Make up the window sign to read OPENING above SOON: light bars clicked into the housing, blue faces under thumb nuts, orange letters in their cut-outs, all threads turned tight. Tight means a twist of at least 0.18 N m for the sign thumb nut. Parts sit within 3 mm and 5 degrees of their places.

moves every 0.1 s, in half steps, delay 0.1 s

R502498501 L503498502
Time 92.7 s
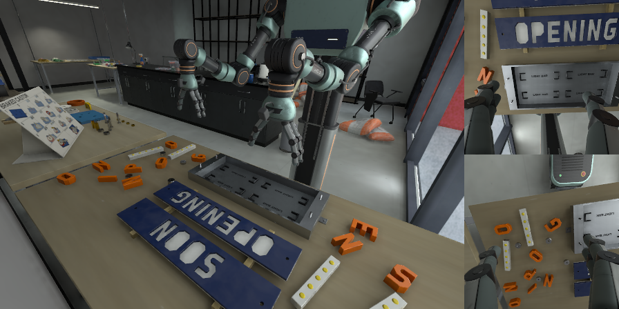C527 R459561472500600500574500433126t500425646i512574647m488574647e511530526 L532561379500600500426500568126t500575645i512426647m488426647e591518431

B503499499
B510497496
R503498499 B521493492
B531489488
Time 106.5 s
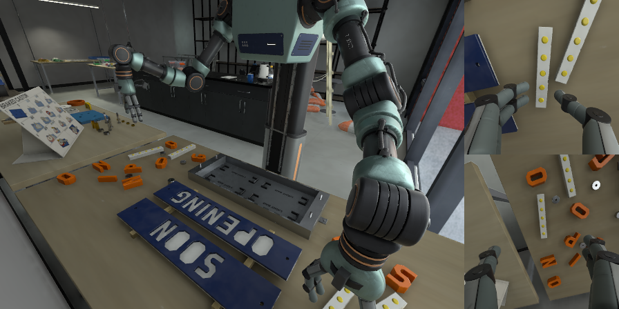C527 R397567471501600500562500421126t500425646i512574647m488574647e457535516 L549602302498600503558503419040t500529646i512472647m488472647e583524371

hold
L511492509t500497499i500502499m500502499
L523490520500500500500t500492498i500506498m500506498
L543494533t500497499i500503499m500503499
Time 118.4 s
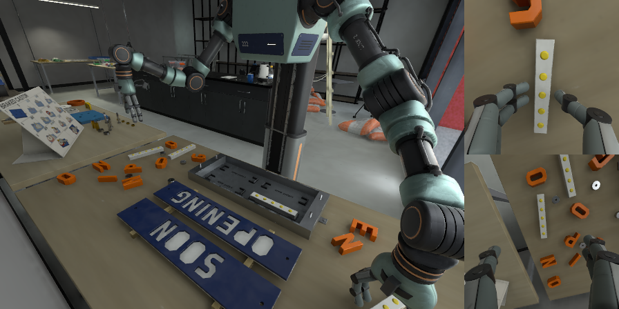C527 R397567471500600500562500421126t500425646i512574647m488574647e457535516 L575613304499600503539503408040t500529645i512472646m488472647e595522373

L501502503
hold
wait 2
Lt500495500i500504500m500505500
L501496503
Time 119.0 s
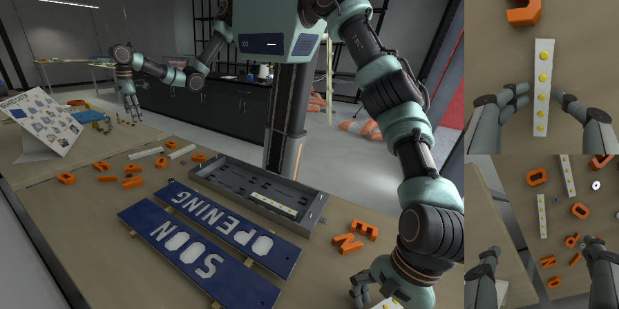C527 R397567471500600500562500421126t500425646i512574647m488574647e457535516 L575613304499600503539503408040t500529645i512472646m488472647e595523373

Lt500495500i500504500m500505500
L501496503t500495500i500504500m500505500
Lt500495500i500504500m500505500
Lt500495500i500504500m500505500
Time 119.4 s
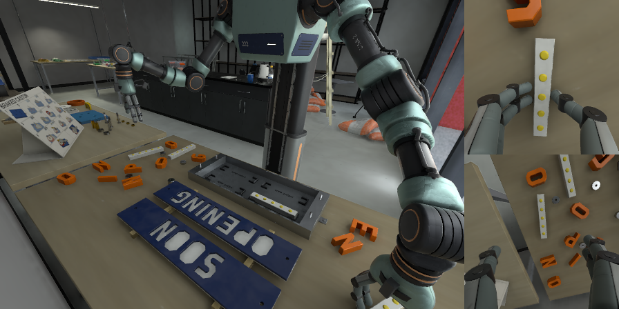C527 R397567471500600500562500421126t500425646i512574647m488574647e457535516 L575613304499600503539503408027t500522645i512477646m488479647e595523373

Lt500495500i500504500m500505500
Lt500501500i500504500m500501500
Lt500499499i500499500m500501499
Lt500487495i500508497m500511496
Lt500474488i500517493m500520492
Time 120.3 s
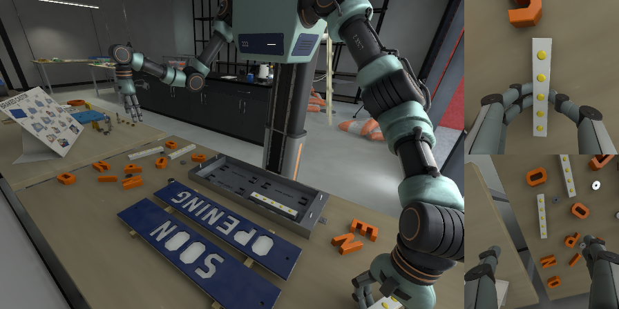C527 R397567471501600500562500421126t500425646i512574647m488574647e457535516 L574611304499600503539503408018t500516644i512481646m488482646e597522373

L494408537499524502500
L485424562499530502500
L474452593500532500500
L465476616503534499500
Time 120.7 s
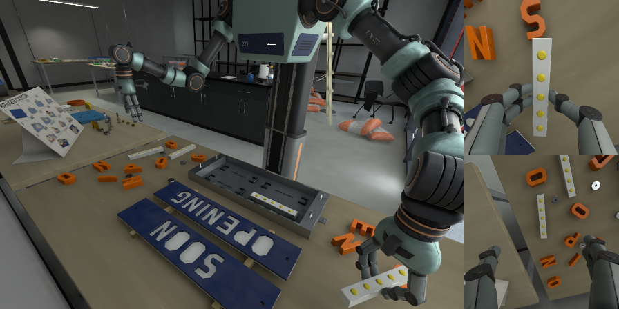C527 R397567471500600500562500421126t500425646i512574647m488574647e457535516 L573594311499600502525502403018t500516644i512481646m488482646e615512374

L462490629502536501500
L461496633502536501500
L464498633502536501500
L465498631502536501500
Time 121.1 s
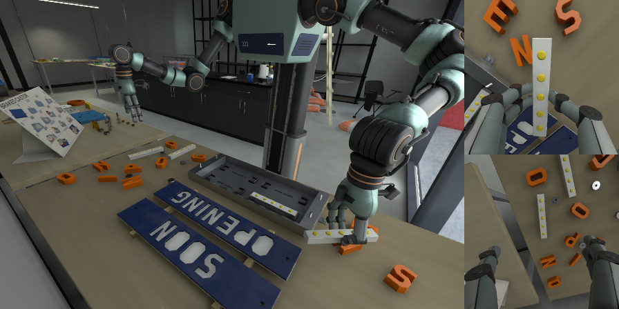C527 R397567471501600500562500421126t500425646i512574647m488574647e457535515 L565591337501600502499502400018t500516644i512481646m488482646e626501376

L467498632502536501500
L469498633502536501500
L475498630502536501500
L480498624502534501500
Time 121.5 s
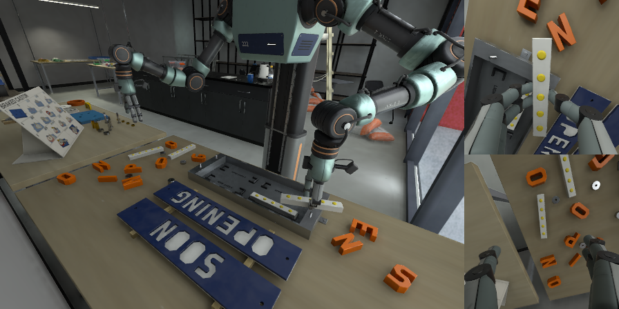C527 R397567471500600500562500421126t500425646i512574647m488574647e457535515 L558591365501600503472503404018t500516644i512481646m488482646e630508386

L483500611500530500500
L484504603501528498500
L487524588501524498500
L490550575500522500500
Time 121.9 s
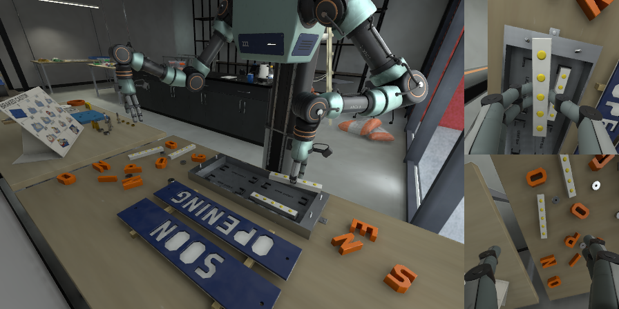C527 R397567471500600500562500421126t500425646i512574647m488574647e457535515 L554592390501600503450503414018t500516644i512481646m488482646e628528414

L493560558500518500500
L497552529500510500500
L502540508
L503520499
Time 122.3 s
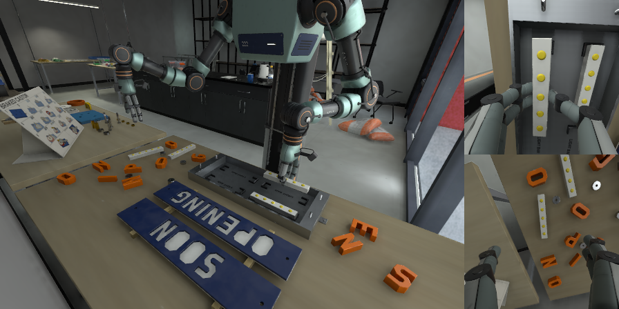C527 R397567471501600500562500421126t500425646i512574647m488574647e457535515 L552603402502600503439503421018t500516644i512481646m488482646e618536442

hold
hold
L502498501
L502504501
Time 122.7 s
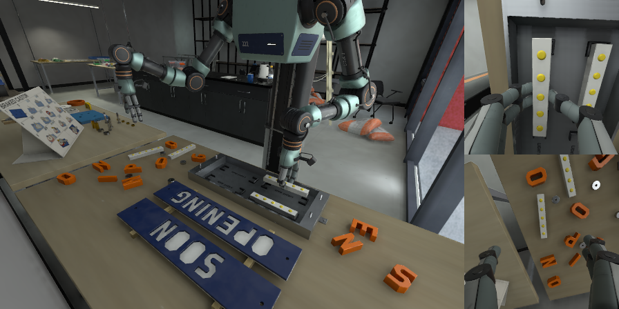C527 R397567471501600500562500421126t500425646i512574647m488574647e457535515 L552606402502600503439503421018t500516644i512481646m488482646e617536443

L501518498500504500500
L499526497
L499526497
L500524500t500471484i500525489m500527488
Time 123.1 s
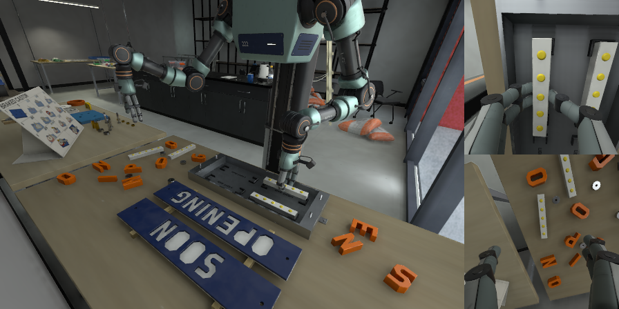C527 R397567471501600500562500421126t500425646i512574647m488574647e457535515 L552609401502600503438504422018t500516644i512481646m488482646e616537443

L502524501
L502520501
L502518501t500470483i500524490m500526488
hold
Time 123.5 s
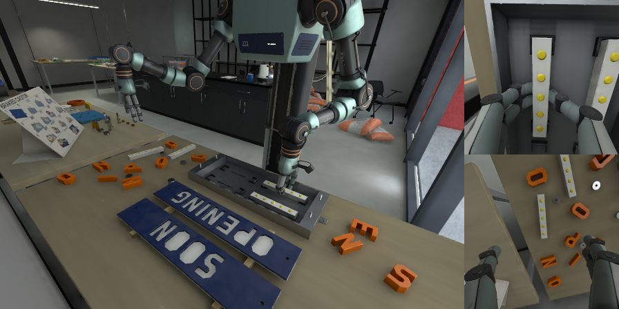C527 R397567471500600500562500421126t500425646i512574647m488574647e457535515 L552612401502600502438503422018t500516644i512482645m488482646e615537443

hold
L503522502
L503526502
hold
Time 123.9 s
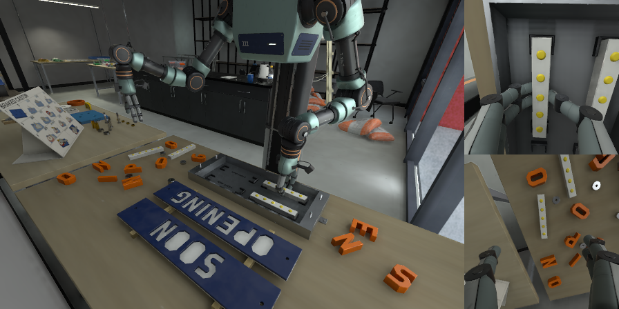C527 R397567471501600500562500421126t500425646i512574647m488574647e457535515 L552613401502600502438503422018t500516644i512481645m488482645e615537443

hold
hold
R501506498t500504500i500496500m500496500 L502512501t500478489i500519493m500520493
R503512499t500512500i500488500m500488500 L502504501t500492497i500507498m500507498
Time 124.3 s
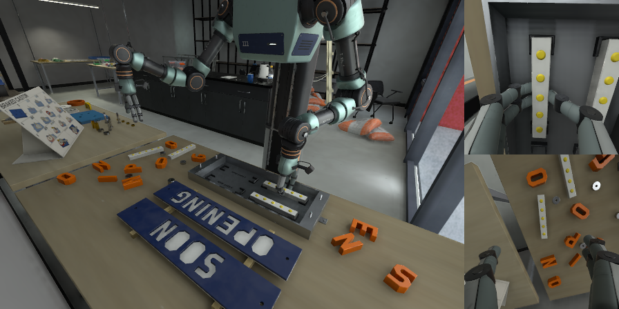C527 R397567471500600500562500421126t500425646i512574647m488574647e457535515 L552613401502600502438503422018t500515643i512481645m488481645e615537443

R504514501 L502502501t500501500i500499500m500499500
R504514501t500510499i500490499m500490499 L502502501499500502500t500502500i500498500m500498500
R505514503498498499500t500507499i500490499m500490499 L502498501t500503500i500498500m500498500
R507516504t500506500i500489500m500489500 L502492501t500504500i500497500m500497500
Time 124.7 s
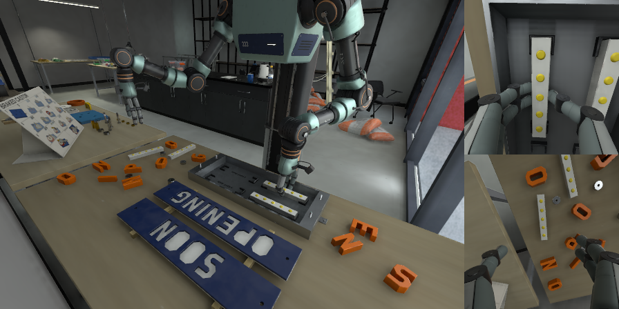C527 R398571471501600500562499421104t500439646i512560647m488560647e458536516 L552613401502600503438503422023t500518644i512478646m488479646e615537443

R508524506t500506500i500488500m500488500 L502480501t500507501i500495500m500495500
R509534504t500506500i500487500m500487500 L502466501499500502500t500507501
R509538504t500508500i500488500m500488500 L503450502i500498501m500498501
R509538504498498499500t500508500i500488500m500488500 L502438501t500503501m500499501
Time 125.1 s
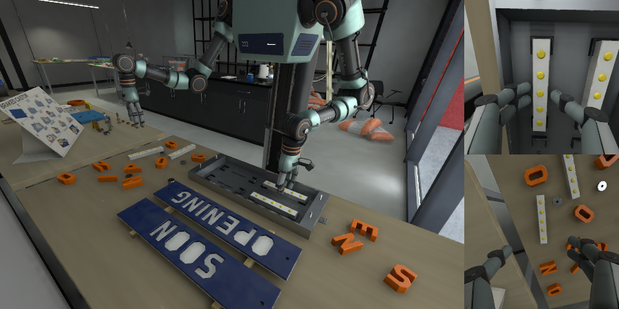C527 R399576472501600499562499422085t500445645i512547647m488547647e460538517 L552609401501600502438502422033t500524644i512474646m488475646e617536443

R511538505t500509500i500488500m500488500 L502432501
R509538504499498502500t500509500i500488500m500488500 L502436501
R509538504t500509500i500495500m500495500 L502452501
R508534506t500510500i500495500m500495500 L502472501499500502500
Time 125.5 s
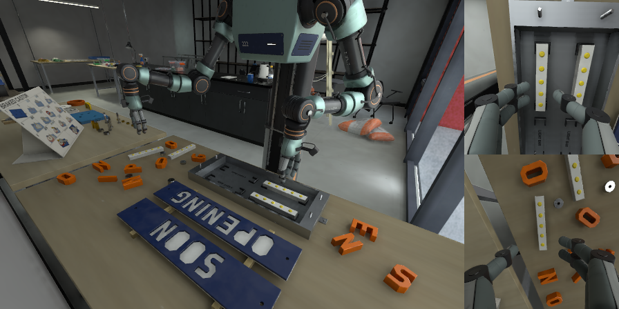C527 R401585473502600499563498423060t500455646i512533647m488533647e464540519 L552595401501600502438502422037t500527645i512474647m488474647e621534439

R508536506498498499500t500512500 L502486501
R509536504t500503500
R509534504t500512497i500488497m500488497
R508532503t500502500i500499500m500499500
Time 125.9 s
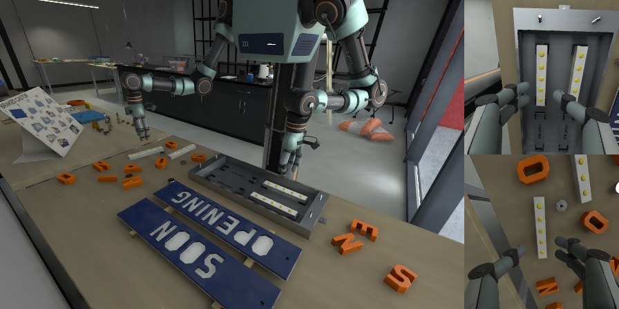C527 R402593473502600498564497423045t500467646i512529647m488529647e466541520 L552591401500600501438501422037t500527645i512474647m488474647e622533437

R507526504t500512498i500493499m500493499
R505514503t500500501i500505501m500505501 L502498501497500501500
R503510502498498499500t500499501 L502498501
R505512503i500505501m500505501
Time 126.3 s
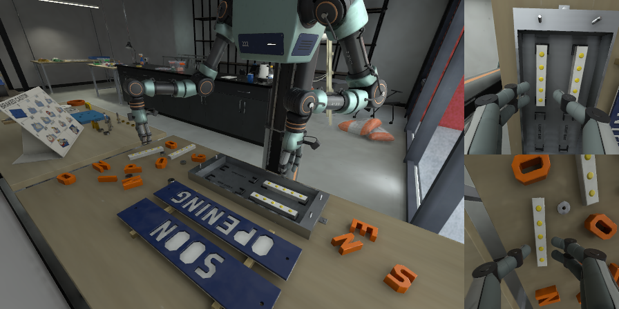C527 R403599474502600498564497424033t500474645i512524646m488524646e468542520 L552591401500600500438500422037t500527645i512474647m488474647e622533438

R505512503
R503510502
hold
R502500501
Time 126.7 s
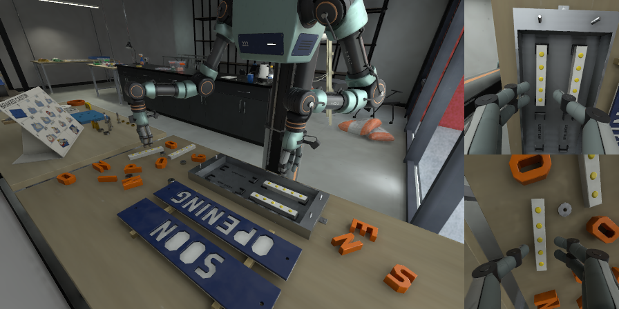C527 R404602474503600497565496424039t500471646i512527647m488527647e468542520 L552591401500600500438500422037t500527645i512474647m488474647e622533438

hold
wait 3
L503500499
R503496502
hold
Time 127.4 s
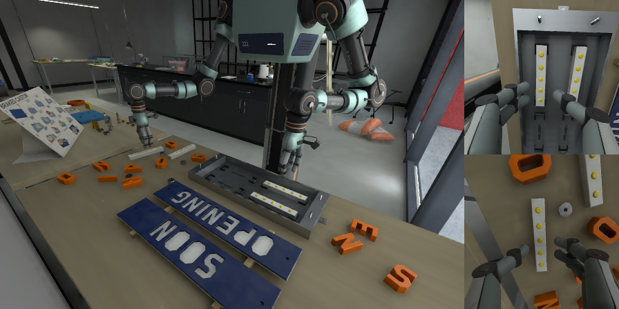C527 R404602474503600497565496424039t500471646i512528647m488528647e468542520 L552591401500600500438500422037t500527645i512474647m488474647e622533438

hold
hold
R500508500
R500516500
R500526500 L502500501
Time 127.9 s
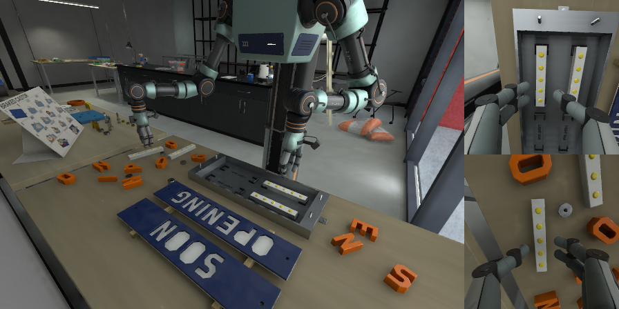C527 R404603474503600498565496424039t500471646i512528647m488528647e468542520 L552591401500600500438500422037t500527645i512474647m488474647e622533438

R499532502499502502500
R499534502
R502534501
R500524500
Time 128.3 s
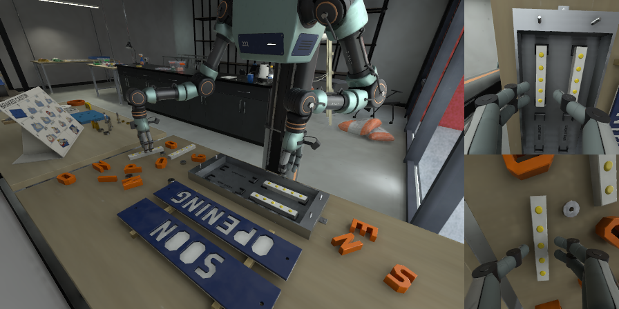C527 R404609474502600497564496423039t500471646i512528647m488528647e468542519 L552592401500600500438500422037t500527645i512474647m488474647e622533438

R502514501
hold
hold
R502498501
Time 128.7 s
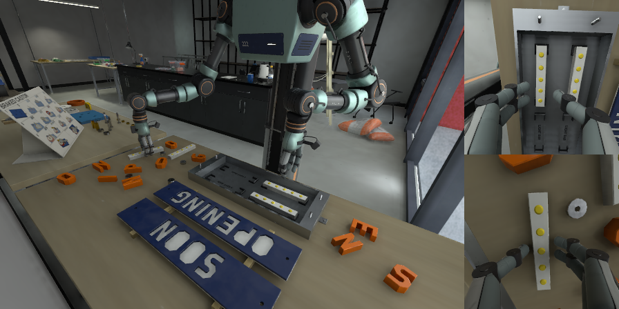C527 R404613474502600497564496423039t500471646i512528647m488528647e468542518 L552592401500600500438500422037t500527645i512474647m488474647e622533438

hold
Rt500504500i500496500m500496500
Rt500505500i500495500m500495500
Rt500505500i500495500m500495500
R502500501500498500500t500505500i500495500m500495500
Rt500505500i500495500m500495500
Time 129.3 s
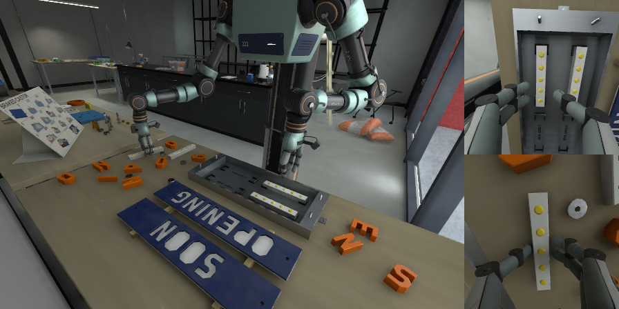C527 R404613474502600497564496423029t500476646i512523647m488523647e468542518 L552592401500600500438500422037t500527645i512474647m488474647e622533438

Rt500505500i500495500m500495500
Rt500505500i500495500m500495500
Rt500501500i500498500m500495500
Rt500512495i500491497m500491497
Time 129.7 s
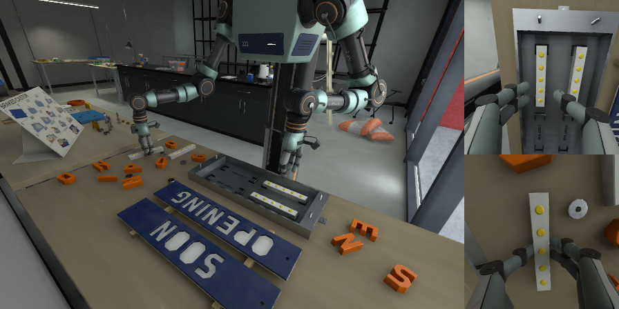C527 R404613474502600497565496424021t500480646i512519647m488519647e468542518 L552592401500600500438500422037t500527645i512474647m488474647e622533438

Rt500524488i500482492m500482492
Rt500533481i500475488m500475488
Rt500531482
R500494500t500531483i500475489
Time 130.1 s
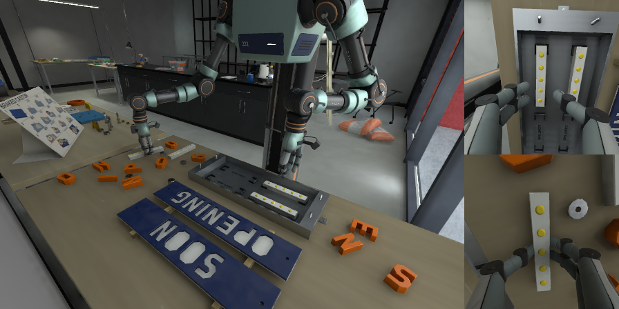C527 R404613474502600497565496424018t500482645i512517646m488517646e468542518 L552592401500600500438500422037t500527645i512474647m488474647e622533438

R502474501m500475488
R502448501
R502422501
R502406501
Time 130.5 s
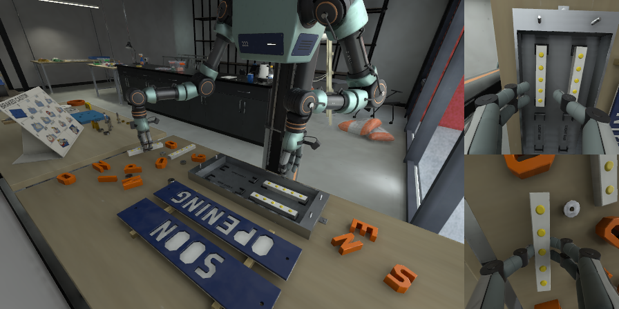C527 R404604474502600497565497424017t500483644i512517646m488517646e468542520 L552592401500600500438500422037t500527645i512474647m488474647e622533438

R502420501
R502450501
R500476500
hold
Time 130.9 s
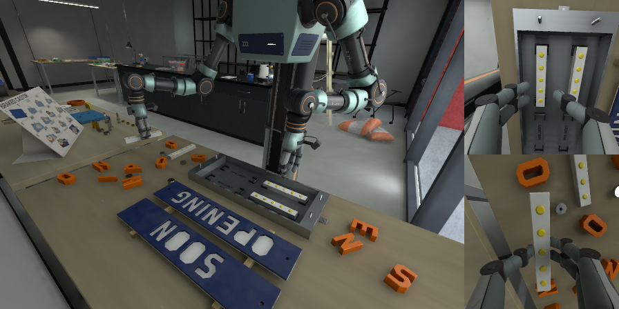C527 R404592474502600497565497424017t500483644i512517646m488517646e467541522 L552592401500600500438500422037t500527645i512474647m488474647e622533438

hold
hold
hold
B498506502
B495517505
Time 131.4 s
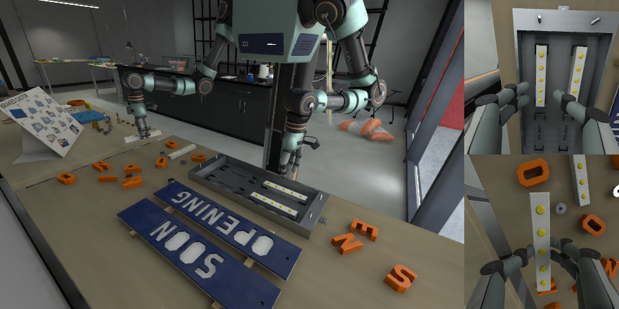C527 R403592474502600497565496424017t500483644i512517646m488517646e467541521 L552592401500600500438500422037t500527645i512474647m488474647e623533438

B492529508
B489539510
B486549513
R509494497502500501500 B483555515
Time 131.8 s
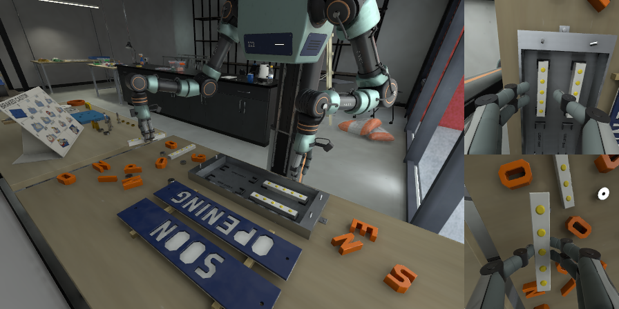C527 R412592465503600497566496425017t500483644i512517646m488517646e475541513 L562591395501600500439500420037t500527645i512474647m488474647e633533432

B482560517
B481562517
B481562517
B482560517
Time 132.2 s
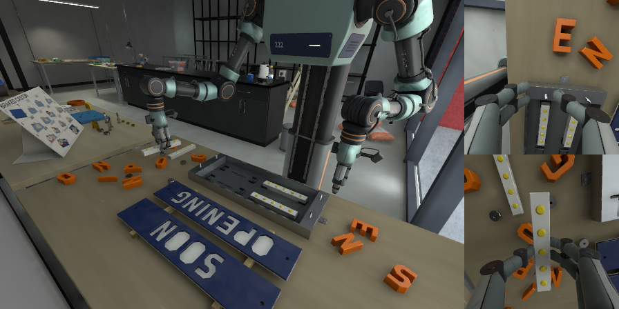C527 R439592440502600498570497429017t500483644i512517646m488517646e502541489 L593591378500600500444500417037t500527645i512474647m488474647e664533419

R503498499 B484553515
B486546513
B489538511
B492527507
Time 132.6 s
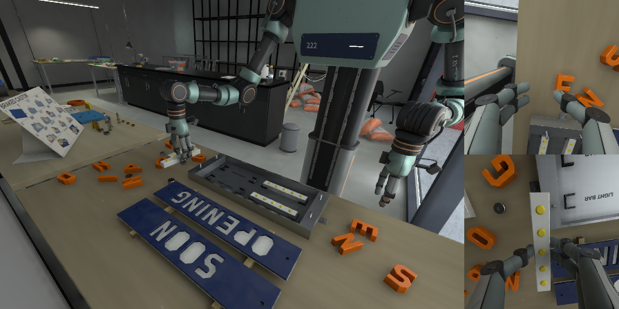C527 R460591422502600498573497432017t500483644i512517646m488517646e516541477 L616592367500600500447500415037t500527645i512474647m488474647e681533412

B495516504
hold
hold
hold
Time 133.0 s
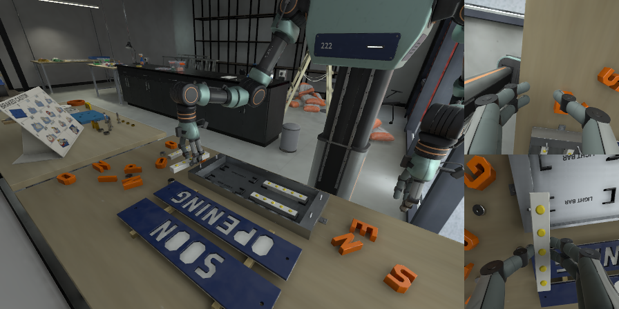C527 R467591417502600498574497433017t500483644i512517646m488517646e523541472 L624592364500600500449500414037t500527645i512474647m488474647e688534410

hold
hold
hold
R520496499500518500500
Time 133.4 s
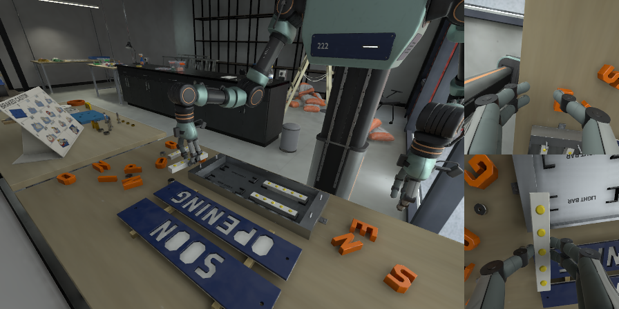C527 R466592417503600498574497433017t500483644i512517646m488517646e523541472 L623592364500600500448500414037t500527645i512474647m488474647e688533410

R536498500500540500500
R556498499500564500500t500530484i500474488m500474487
R571498495500580500500
R579498493500590500500
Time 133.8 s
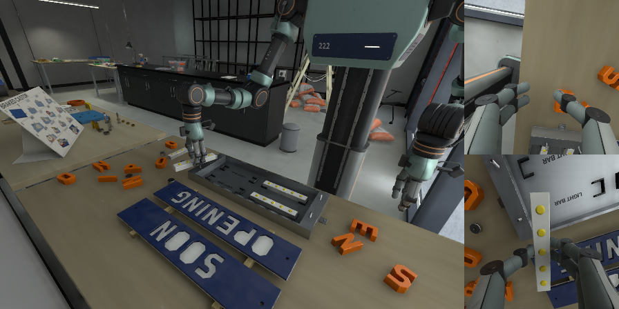C527 R473592417502600498553497415017t500483644i512517646m488517646e528544473 L623592364500600500448500414037t500527645i512474647m488474647e688533410

R579500493500590500500
R578508495500590500500
R574520494500590500500
R557538495500586500500
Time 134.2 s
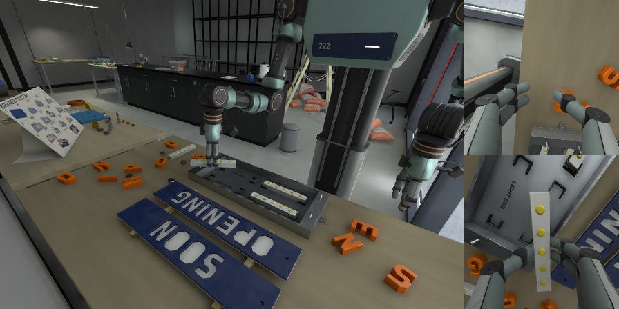C527 R490592415499600497489497401017t500483644i512517646m488517646e545548473 L623592364500600500448500414037t500527645i512474647m488474647e688533410

R538552497500576500500
R522552500498546499500
R509542501
R501524503
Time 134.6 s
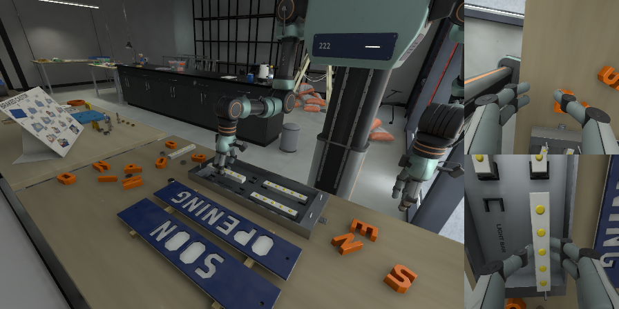C527 R499602414498600498440497420017t500483644i512517646m488517646e556549472 L623592364500600500448500414037t500527645i512474647m488474647e688533410

R501508503500500500500
hold
hold
R498514503499498502500
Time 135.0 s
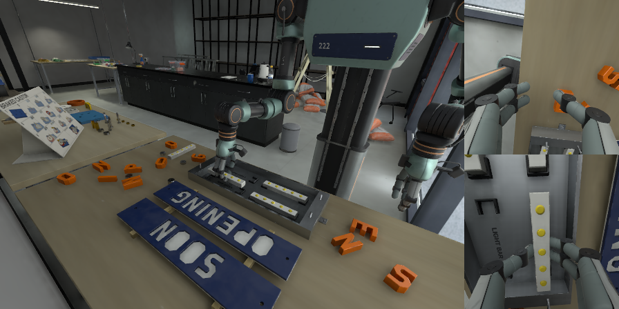C527 R500606414498600498439497420017t500483644i512517646m488517646e556549472 L623592364500600500448500414037t500527645i512474647m488474647e688533410

R493528503
R496530502499498502500
R499524502
R502526501497500501500
